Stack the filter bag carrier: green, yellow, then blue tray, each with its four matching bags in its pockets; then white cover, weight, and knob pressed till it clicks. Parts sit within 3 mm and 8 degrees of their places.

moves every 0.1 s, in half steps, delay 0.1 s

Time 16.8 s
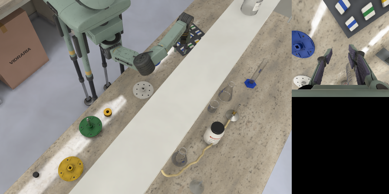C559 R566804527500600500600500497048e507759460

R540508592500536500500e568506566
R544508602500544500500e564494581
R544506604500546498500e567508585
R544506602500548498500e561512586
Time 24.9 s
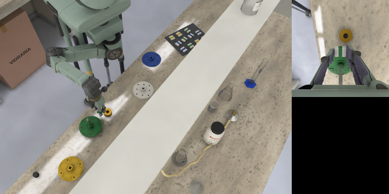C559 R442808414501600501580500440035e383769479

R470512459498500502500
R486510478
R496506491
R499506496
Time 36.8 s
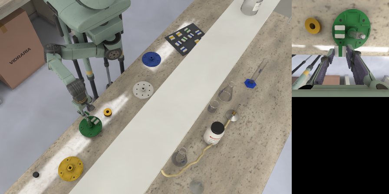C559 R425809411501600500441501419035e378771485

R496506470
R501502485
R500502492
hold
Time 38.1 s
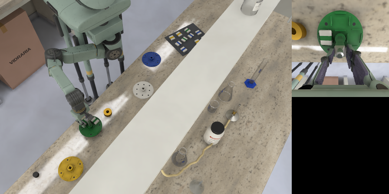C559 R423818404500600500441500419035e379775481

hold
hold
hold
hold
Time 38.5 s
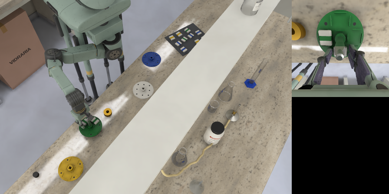C559 R423818404500600500441500419048e379776481

R500488502
R503476507
R515470524
R527472544
R547474564
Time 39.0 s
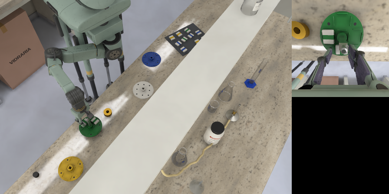C559 R425814406500600500441500419048e379774482

R564478579
R573486586502502500500
R577492585
R579496581502502498500
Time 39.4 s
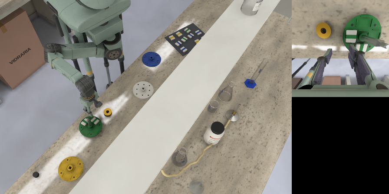C559 R436810421499600499441499420048e378770487

R583498580
R585500581502502498500
R585500583e514496475
R583500582502502500500e518496466
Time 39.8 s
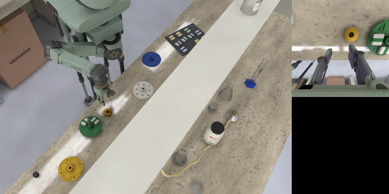C559 R453809438500600499440499420048e379765488

R583500582e525488463
R583500580502502498500e531496449
R585500583502502498500e539494440
R583502580e552494429
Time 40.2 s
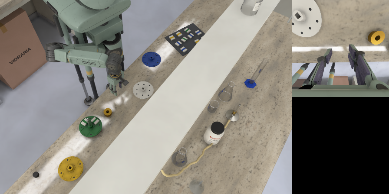C559 R469809455500600499439499421048e384764480

R583500582502502500500e566494418
R585500581e579494414
R585500581502502498500e594490415
R583500582502502498500e607486420
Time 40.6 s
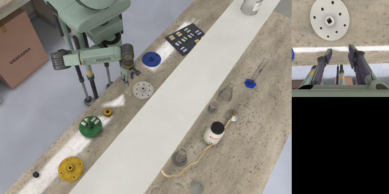C559 R486809471499600499438499422048e397761465

R585500581e627494417
R587500583502502500500e649500418
R585500581e659510429
R583500582502502498500e669514445
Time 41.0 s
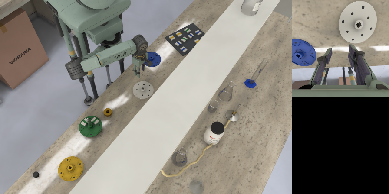C559 R503810488499600499437499423048e423759449

R585500583502502498500e669508466
R583500582e664508485
R583498582502502498500e665516499
R585498583502502498500e656508517
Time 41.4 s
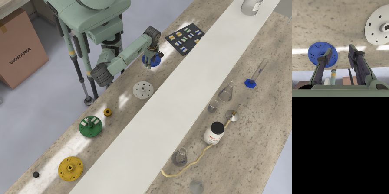C559 R519810504499600499435499424048e457760441

R583500582e644506531
R583500582500502498500e635504543
R583500582e630516550
R585500581502502498500e617510559
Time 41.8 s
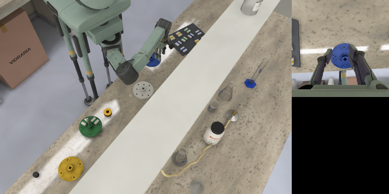C559 R536809521499600499435499424048e488762447

R585500583502502498500e602500566
R585500581502504498500
R585500579
R585500581e585512579
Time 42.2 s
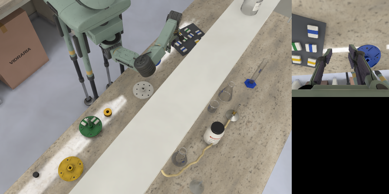C559 R555809540499600500433499426048e513761465

R585502581e587530583
R585506581500502498500e578526587
R582508576e562512588
R570510566
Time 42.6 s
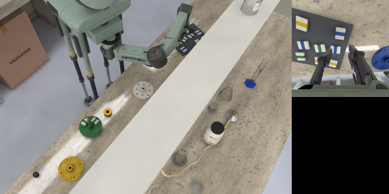C559 R570810555499600500433499426048e526765478

R555512551
R534510528
R519508513
R509506504
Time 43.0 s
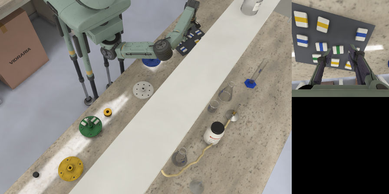C559 R581812566499600499432499426048e534766491

R504504501
R502502500
hold
hold
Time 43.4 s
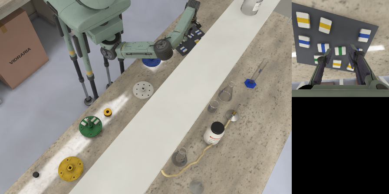C559 R582813567500600500432500426048e534767491

R497514505500494500497
R494528509500488500500
R493538507500488500500
R496536503
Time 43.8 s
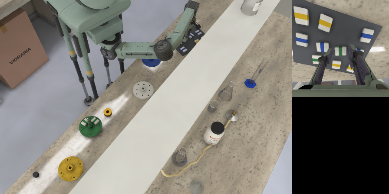C559 R581816568500600500436500423045e535768491

R500526500
R500514500502500500488
R500508500
hold
